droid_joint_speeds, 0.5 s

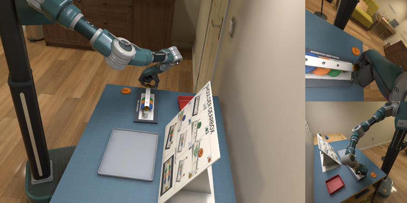R joints 52 30 -68 59 95 -91 -117, 501 -145 61, -1 0 -100, -75 66 1, 11, tips 17 28 107, 18 64 109, 6 44 74, -10 41 66, -22 39 60. Torso joints 826. Base. Camera 85 -1275 801, 30 77 -57, 94 -32 7

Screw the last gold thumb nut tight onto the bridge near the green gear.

[-0.04, 0.04, 0.04, 0.06, 0.02, 0.07, 0.11, 1.00, 0.002, 0.019, -0.007, 0.003, -0.013, -0.009, 0.000, 0.000, -0.008, 0.000, 0.000, -0.005, 0.002, 0.002, -0.006, 0.000, 0.000, 0.000, 0.000]
